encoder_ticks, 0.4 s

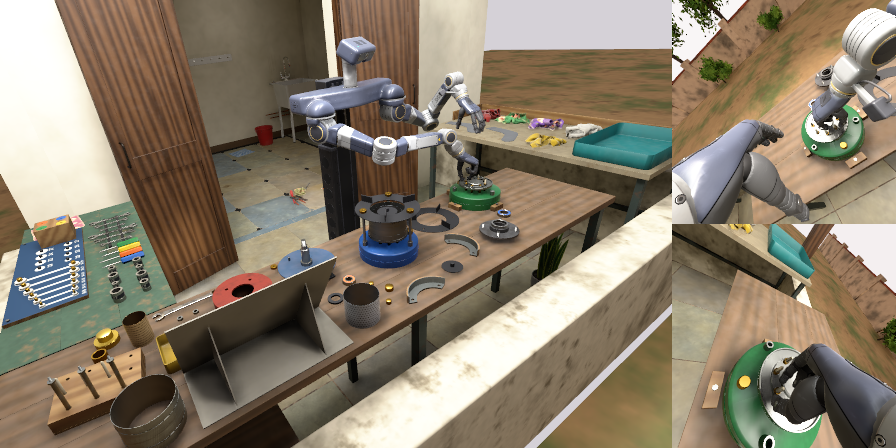R joints -24 77 -80 49 66 -53 15, 468 291 109, -3 0 -100, 50 87 -1, 10, tips 15 29 124, 15 63 125, 7 44 74, -10 40 66, -22 39 59. L joints 90 72 -45 110 82 -101 4, 372 411 292, 0 0 -100, -100 9 0, 96, tips 15 12 123, 21 -106 124, 4 -106 125, -13 -107 122, -28 -104 102. Torso joints 565. Base. Camera 1438 -1113 782, -73 50 -47, 60 79 -9
1775,2929,1136,2610,2802,1442,2223,10,15,29,124,15,63,125,7,44,74,-10,40,66,-22,39,59,3074,2865,1537,3304,2981,900,2089,96,15,12,123,21,-106,124,4,-106,125,-13,-107,122,-28,-104,102,565,0,0,2048

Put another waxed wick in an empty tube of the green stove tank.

1780,2970,1157,2627,2818,1394,2226,11,15,29,124,15,66,125,7,44,73,-10,40,65,-21,39,58,3075,2865,1537,3305,2982,900,2089,96,15,12,123,21,-106,124,4,-106,125,-13,-107,122,-28,-104,102,565,0,0,2048
